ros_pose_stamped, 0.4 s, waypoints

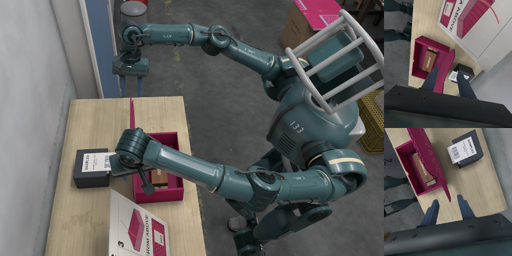R 625 -166 254, 4 25 -97, 99 -16 0, 44. L 615 163 257, 4 -26 -97, 98 18 0, 44. Base. Camera 566 632 1014, -13 -63 -76, -99 12 7
right_pose: {position: {x: 0.6253, y: -0.1657, z: 0.2536}, orientation: {x: -0.756, y: -0.641, z: -0.098, w: 0.083}}
right_gripper: {position: 0.0441}
left_pose: {position: {x: 0.6150, y: 0.1632, z: 0.2575}, orientation: {x: 0.635, y: 0.761, z: -0.086, w: 0.100}}
left_gripper: {position: 0.0444}
base: {forward: 0.0000, left: 0.0000, turn_left: 0.000}

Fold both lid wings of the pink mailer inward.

right_pose: {position: {x: 0.6249, y: -0.1654, z: 0.2539}, orientation: {x: -0.756, y: -0.641, z: -0.098, w: 0.083}}
right_gripper: {position: 0.0435}
left_pose: {position: {x: 0.6236, y: 0.1688, z: 0.2514}, orientation: {x: 0.634, y: 0.762, z: -0.083, w: 0.103}}
base: {forward: 0.0001, left: 0.0000, turn_left: 0.000}
